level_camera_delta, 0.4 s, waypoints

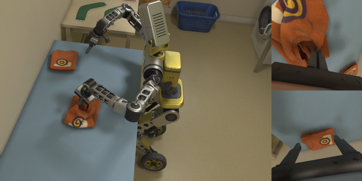R -202 1204 1618, -43 90 2, -6 0 -100, 99. L -201 1292 1185, -31 93 22, -76 -38 53, 4. Base. Camera 1368, 7 70 71, 100 -10 0

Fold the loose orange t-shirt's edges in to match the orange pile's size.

R499500501500500499500 L480490520491486484499 B500500500
